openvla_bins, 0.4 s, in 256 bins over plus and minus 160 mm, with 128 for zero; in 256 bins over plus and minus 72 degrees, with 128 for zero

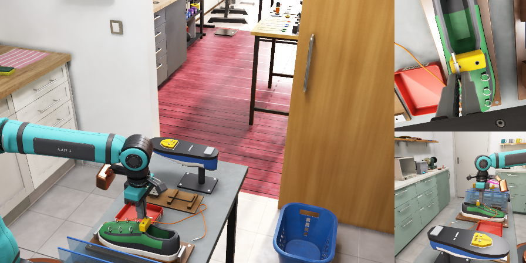R -172 254 1291, 0 87 50, -34 46 -82, 5. Camera 1851, 0 -87 -50

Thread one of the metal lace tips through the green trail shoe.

126 124 129 128 128 129 0
